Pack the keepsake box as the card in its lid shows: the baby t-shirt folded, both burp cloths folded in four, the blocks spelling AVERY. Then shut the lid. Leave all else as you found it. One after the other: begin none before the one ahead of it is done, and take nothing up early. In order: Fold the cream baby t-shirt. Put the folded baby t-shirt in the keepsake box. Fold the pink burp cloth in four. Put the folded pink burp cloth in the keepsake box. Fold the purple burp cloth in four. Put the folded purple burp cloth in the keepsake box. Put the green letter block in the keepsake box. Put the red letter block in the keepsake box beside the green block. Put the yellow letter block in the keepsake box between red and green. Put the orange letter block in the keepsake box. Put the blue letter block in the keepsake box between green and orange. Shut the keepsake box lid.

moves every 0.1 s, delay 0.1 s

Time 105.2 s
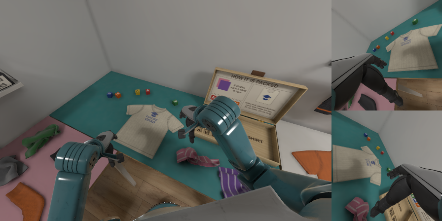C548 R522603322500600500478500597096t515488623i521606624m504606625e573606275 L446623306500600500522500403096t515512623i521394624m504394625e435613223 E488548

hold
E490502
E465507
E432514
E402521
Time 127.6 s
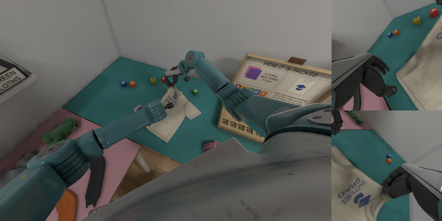C556 R508631387500600500410500543000t512545622i521554625m503556625e566586317 L473638331500600499577500436049t514486624i522422626m504422626e438581267 E474556

L499506509t501499501i500501499
L498506509
L498506507
L499507506t500499500
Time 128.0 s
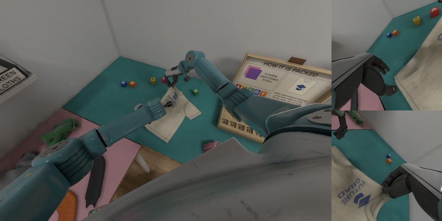C556 R508631387500600500410500543000t512545622i521554625m503556625e566586317 L473640335500600499577500436048t515485624i521423625m504422626e440580268 E474556

L500508506
L499507506
L499507506
L499507506
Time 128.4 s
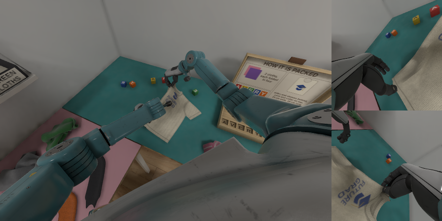C556 R508631387500600500410500543000t512545622i521554625m503556625e566586317 L472643338500600500577500436047t515484624i521423625m504422626e443580268 E474556

L499507506
L500507505
L500508503
L500509501
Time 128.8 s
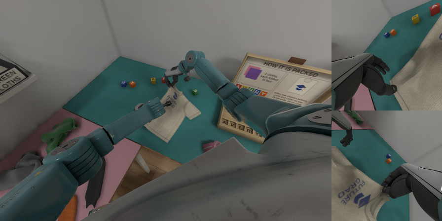C556 R508631387500600500410500543000t512545622i521554625m503556625e566586317 L472646340500600500577500436047t515484624i521423625m504422626e446580269 E474556

L500509500
L500508500
L500509500
L500508500
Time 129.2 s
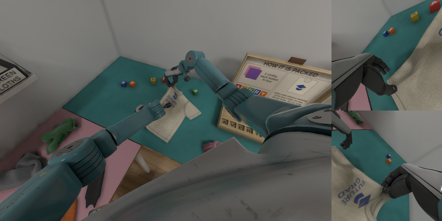C556 R508631387500600500410500543000t512545622i521554625m503556625e566586317 L472650340500600500577500436047t515484624i521423625m504422626e449580268 E474556

hold
L500501500
hold
hold
Le498497502
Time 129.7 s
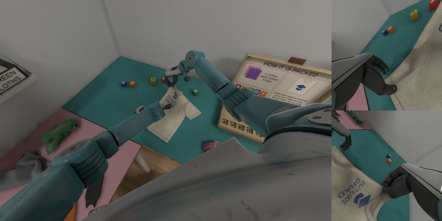C556 R508631387500600500410500543000t512545622i521554625m503556625e566586317 L472652340500600500577500436047t515484624i521423625m504422626e450581268 E474556

hold
L500500500e498493505
Le498492505
L500502500
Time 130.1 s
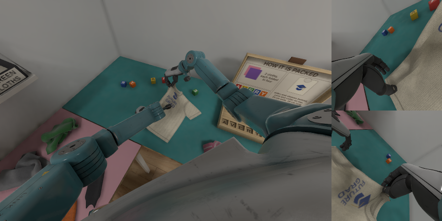C556 R508631387500600500410500543000t512545622i521554625m503556625e566586317 L472652340500600500577500436047t515484624i521423625m504422626e449579269 E474556

L500505500
L500506500
L500506500
L500506500
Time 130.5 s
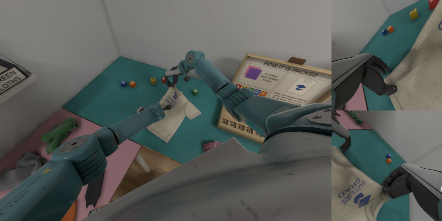C556 R508631387500600500410500543000t512545622i521554625m503556625e566586317 L472654340500600500577500436047t515484624i521423625m504422626e450579269 E474556

L500506500
L500505500
L500505500
L500506500
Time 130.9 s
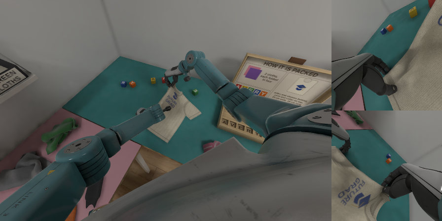C556 R508631387500600500410500543000t512545622i521554625m503556625e566586317 L472656340500600500577500436047t515484624i521423625m504422626e452579269 E474556

L500506500
L499500499
L499499499
Lt501501500
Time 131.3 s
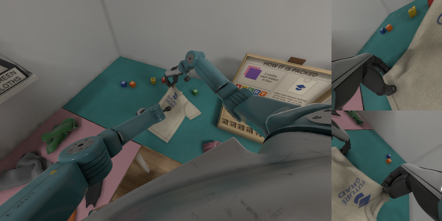C555 R508631387500600500410500543000t512545622i521554625m503556625e565586317 L472657340500600499577499436046t514483624i521423625m504422626e453579269 E474556

Lt501501500
hold
hold
L500501500
hold
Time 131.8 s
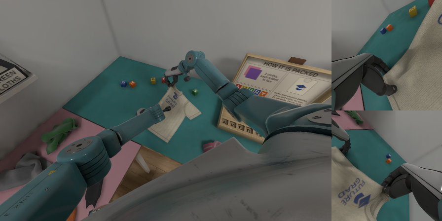C556 R508631387500600500410500543000t512545622i521554625m503556625e566586317 L472657340500600500577500436047t515484624i521423625m504422626e453579269 E474556

L500501500t500495500i500504500m500504500
L500502500t500494500m500502500
Lt501487498i499508499m500505499
Lt502481496i499512498m500507498
Lt502482496i499511498m500507498
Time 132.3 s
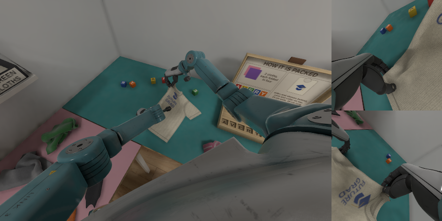C555 R508631387500600500410500543000t512545622i521554625m503556625e566586317 L472657340500600500577500436035t515477624i521429625m504426625e453579269 E474556

Lt501487497i500509498m500506499
Lt500492499i500506499m500505500
L500501500i500505499m500505500
Li500503500m500504500
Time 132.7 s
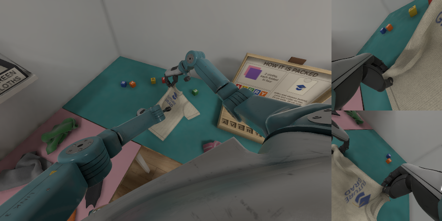C556 R508631387500600500410500543000t512545622i521554625m503556625e566586317 L472657340500600500577500436010t517461620i521439623m504434624e453579269 E474556

L500501500t499501501i500501501
Lt499503501i500499501
L500502500t499504502i500499501m500501501
Lt499505502i500498501
Lt499506502m500500501
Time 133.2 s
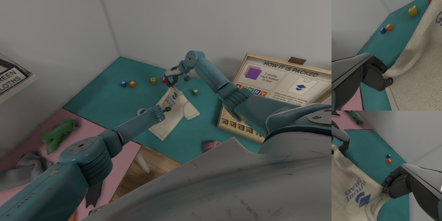C556 R508631387500600500410500543000t512545622i521554625m503556625e566586317 L472658341500600500577500436009t516462621i521440624m504437624e454579269 E474556

Lt500502501i500501500m500502500
L500502499t500501501i500502500
Lt500497500i500505499m500503499
Lt501491497i500508497m500505498
Lt501489496i500509497m500505498
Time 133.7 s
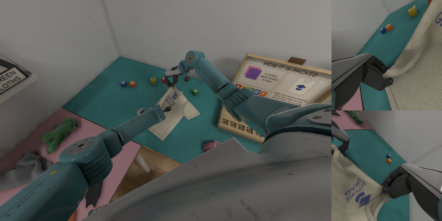C555 R508631387500600500410500543000t512545622i521554625m503556625e566586317 L472657341500600500577500436007t516461622i521441624m504439624e454579269 E474556

Lt501490497m500505499
L499501500
hold
Lt501490497i499509498m501504499
Li499509497
hold
Lt501488496i500510497m500505499
hold
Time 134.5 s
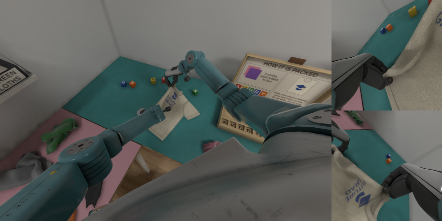C556 R508631387500600500410500543000t512545622i521554625m503556625e566586317 L472657340500600500577500436002t516460622i520443624m505442624e454579269 E474556

R500499500500501500500 L499499498m500505498
R501497501500502500500 L498491497500501500500t501487495i499511496m500505498
R503495502500504500500 L497483496m500505498
R503494501500504500500 L496479495500501500500
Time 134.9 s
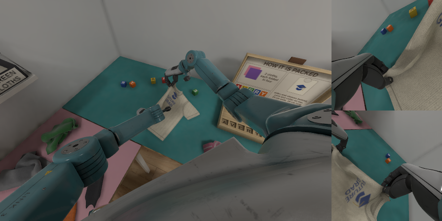C556 R508630387500600500411500545000t512545622i521554625m503556625e566586317 L472655339500600500576500436002t516460623i521443625m504443625e451580269 E474556

R503495501500504500500 L497479495500501500500
R503495501500504500500 L497479495500502500500m500505498
R503495502500504500500 L497480495
R502494502500504500500 L496480495
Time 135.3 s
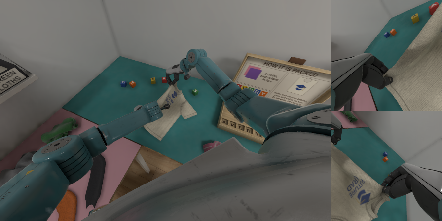C556 R510628387500600500414500551000t512545622i521554625m503556625e567586316 L470646337500600500575500434002t516460623i520443625m504444625e441579269 E474556

R502494501500505500500 L497480496500501500500
R504493501500505500500 L497480497500502500500e486491503
R505492501500504500500 L498480499500502500500e488489504
R506490500500504501500 L499479501500503501500
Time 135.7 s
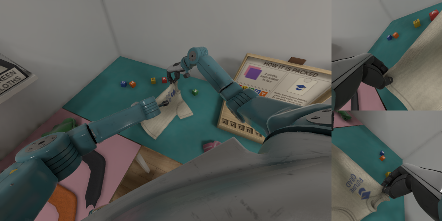C556 R511625388500600500417500556000t512545622i521554625m503556625e569586316 L469637336500600501574501432002t516460623i520443625m504444625e434576270 E474556

R507488499501504502500 L500479503501504501500
R508485499501504502500 L500479504501504501500
R508484499501504501500m502485492 L500479505501504501500
R508485499501504501500 L501479505501504501500
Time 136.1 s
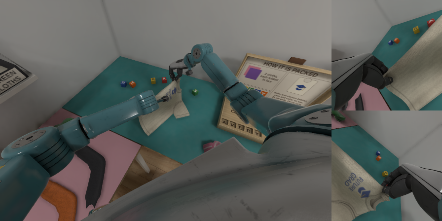C556 R514619388498600502421497561000t512545622i521555625m503556625e572586315 L469628337499600502570502429002t516460623i520443625m504444625e431572271 E474556

R508485499501504501500 L501479505501504502500
R509485499501505501500 L501478506501504502500
R509485499501505501500 L501478506502505501500
R508485499501504502500 L500478505502505501500e494487505
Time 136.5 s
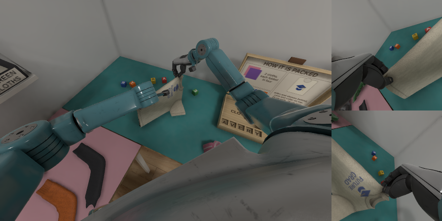C556 R517613387497600504425495566000t512545622i522554625m504557625e576586314 L469618340497600504565505424002t516460623i520443625m504444625e429568273 E474556

R508484499502504502500 L500479505501504501500
R509484498501504501500 L501479506501504501500
R510483497501505501500 L501479508502505501500
R511483496502507502500 L501480509502506501500
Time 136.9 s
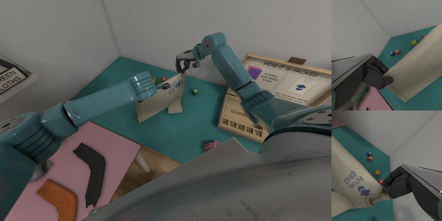C556 R521606387494600506430492571000t512545622i522554625m504557625e580585313 L469609342495600507560508420002t516460623i520443625m504444625e427563275 E474556

R512482495502509502500 L501480510502508501500
R513481494502509501500 L502481510502509501500
R513481494502509501500 L502480511502508501500
R513480494501509501500 L502480512502508501500e497483504
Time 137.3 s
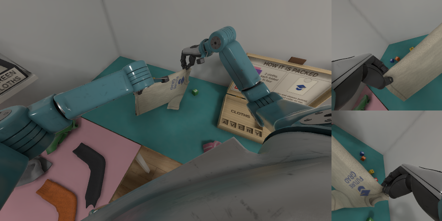C556 R526598385493599510439488579000t512545622i522554625m504557625e584584311 L470600347495599510550511414001t517460623i520443625m504444625e426558276 E474556

R513481493501509501500 L503481512502508501500e497477505
R514481494502510501500 L502481511502508501500e496478504
R513481494502510501500 L502480511503509501500e496484502
R513480494502509501500 L501480511503509501500e496488501
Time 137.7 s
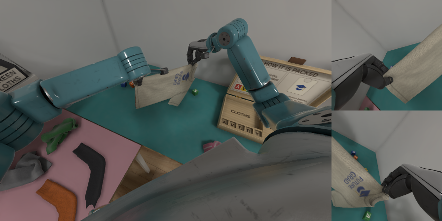C556 R532589382493599514452484586000t512545622i522555625m504557626e588584309 L471592352495599514539515409001t517460623i520443625m504445625e424550278 E474556

R510484495501507501500 L501484509502507501500
R505492497 L501492505
R502498499500501500500 L500498502
R500500500
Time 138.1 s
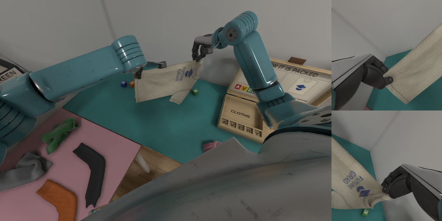C556 R536584380493598516459483590000t512545622i522555625m504557626e590583309 L471586355495598517531517407001t517460623i520443625m504445624e423546278 E474556

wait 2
R499500500
R498500501 L498500499 B500500498
R496500501 L496500499500499500500 B500500497
R495500501500499500500 L495500499 B500500495
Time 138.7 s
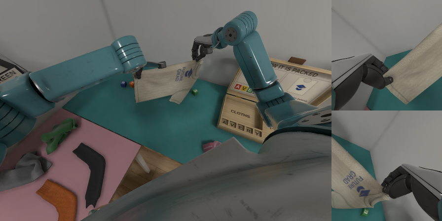C556 R535584381493598516459483590000t512545622i522555625m504557626e590583309 L471587355495598517531517407001t517460623i520443625m504445624e423546278 E474556

R493500501500498500500 L494500499500499500500 B500500494
R492500502 L494500498500498500500 B500500493
R490500502500498500500 L492500497500498500500 B500500491
R489500502500498500500 L491500497500498500500 B500500489
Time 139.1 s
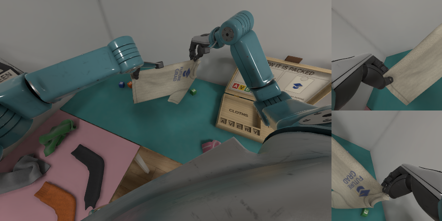C556 R532584381493599516457483589000t512545622i522555625m504557626e588583311 L468587354494598517533518407001t517460623i520443625m504445624e422547277 E474556

R487500502500498500500 L489500497500498500500 B500500488
R486500502500498500500 L488500496500497500500 B500500488
R484500502500497500500 L487500496500497500500 B500500486
R483500502500497500500 L486500495499497500500 B500500485
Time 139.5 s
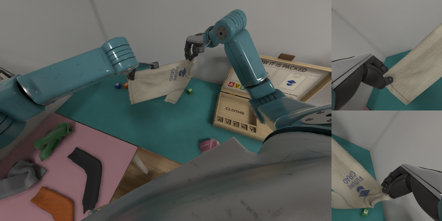C556 R527584382492599515454483587000t512545622i522555625m504557626e585582313 L464586353494598517536518409001t517460623i520443625m504445624e418547276 E474556

R481500502500496500500 L485500494499497500500 B500500484
R480500502500496500500 L483501494500496500500 B500500483
R479500502500496500500 L483501494500496500500e489498495 B500500481
R478500501500496501500 L483500494500496500500e488497494 B500500480
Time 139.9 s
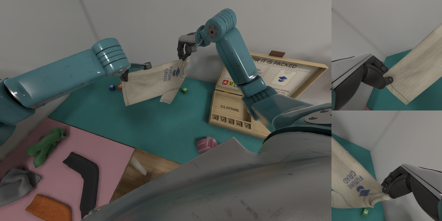C556 R519584383492599515450483585000t512545622i522555625m504557626e579582316 L457587350493598516541517410001t517460623i520443625m504445624e414548274 E474556

R478500501501496501500 L483499493500496500500e487499493 B500500480
R477500501501496500500 L481500492500495500500e487500493 B500500479
R475500501500496500500 L480500491500495500500 B500500479
R475499500500496500500 L481500491500496500500 B500500478
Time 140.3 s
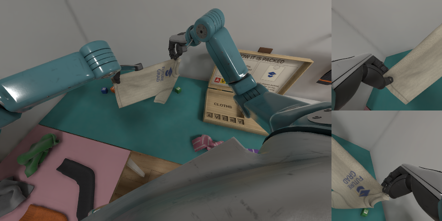C556 R509584383490598515445482581000t512545622i522555625m504557626e573582319 L450587347492598515547517413001t517460623i520443625m504445624e408547271 E474556

R474500500500495500500 L481500490500496500500 B500500477
R474500499500495500500 L480500489499495500500 B500500477
R474500499500495500500 L480500489499495500500 B500500477
R473500498500495500500 L480500489500495500500 B500500476
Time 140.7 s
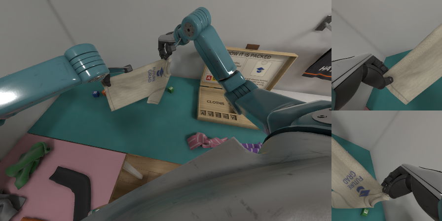C556 R498584383489598514439483577000t512545622i522555625m504557626e565581321 L441586343491599515552517417001t517460623i520443625m504445624e402547267 E474556

R473499498500495500500 L480500489500495500500 B500500476
R473500497500496501500 L480500488500495500500e487498489 B500500476
R473500497500496501500 L481500488500495500500e487497489 B500500476
R474500496500495500500 L481500487500495501500 B500500476
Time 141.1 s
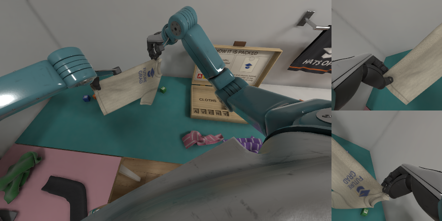C556 R486584382488599513434483573000t512545622i522555625m504557626e557580323 L433587338490599514559517421001t517460623i520443625m504445624e397548262 E474556

R474500496500495500500 L481500487500495501500 B500500477
R474500495500495500500 L482500487500495500500 B500500477
R475499495501495500500 L482500487500495500500 B500500477
R476499495501496500500 L483500487499496500500 B500500478
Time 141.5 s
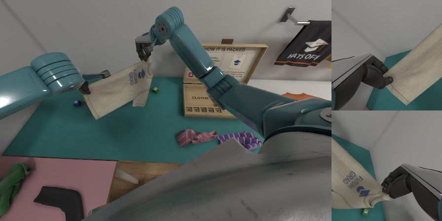C556 R474584380487599511428483568000t512545622i522555625m504557626e549578324 L424586332489598514564518425001t517460623i520443625m504445624e392548257 E474556

R476500494500496500500 L484500487499496500500 B500500479
R476500494500496500500 L484500487500496500500 B500500479
R477500494500496500500 L485500487500496500500e491498488 B500500479
R479500494500496500500 L486500487500496500500e491497488 B500500480
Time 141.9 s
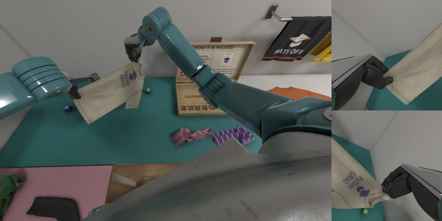C556 R464584377487598511424483563000t512545622i522555625m504557626e542576324 L417586326488598512569517429001t517460623i520443625m504445624e387548252 E474556

R481500494500496501500 L487500488500496500500e492498489 B500500482
R481500494500496501500 L487500488500496500500 B500500483
R482500494500497500500 L488500489500496500500 B500500483
R483500494500497500500 L489500490500497500500 B500500484
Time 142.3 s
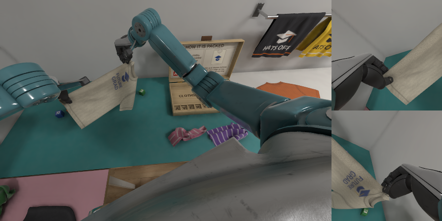C556 R455584375486598510421482558000t512545622i522555625m504557626e536575324 L411586321487598512573517434001t517460623i520443625m504445624e384547247 E474556

R485500495500497500500 L490500490500497500500 B500500486
R486500495500497500500 L491500491500497500500 B500500487
R487499495500498500500 L492500492 B500500488
R489500496500498500500 L493500493500498500500 B500500489
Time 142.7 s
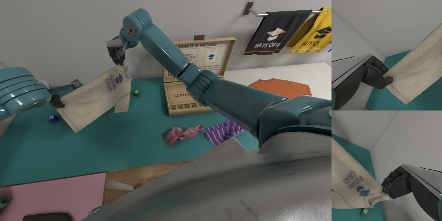C556 R448584372486598510418483554000t512545622i522555625m504557626e531573323 L407587317487598511576517437001t517460623i520443625m504445624e381548243 E474556

R491500496500498500500 L494500493500498500500 B500500491
R492500496 L495500494500498500500 B500500492
R493500497500499500500 L496499495 B500500493
R495500498500499500500 L497500497500499500500 B500500495
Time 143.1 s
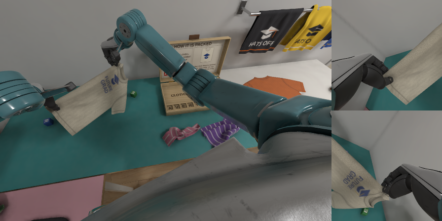C556 R444584370485599509417483552000t512545622i522555625m504557626e528572323 L404587314486598511578518439001t517460623i520443625m504445624e380548240 E474556

R496500499 L498500498 B500500497
L499500498 B500500498
L499500499
hold
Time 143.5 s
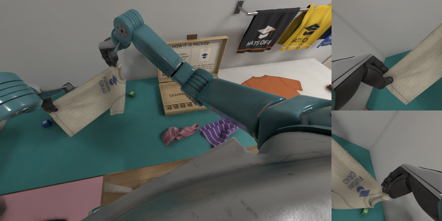C556 R442584370485599509416483552000t512545622i522555625m504557626e527571322 L403586313486598511578518440001t517460623i520443625m504445624e379548239 E474556

L500500500
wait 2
R501500500500501500500 L500500501500501500500
R505500500500504500500e506501502 L498500508500504500500
R509500500500508500500e512500505 L495499515500508500500
R512500501500510500500e515499506 L494499518500510500500
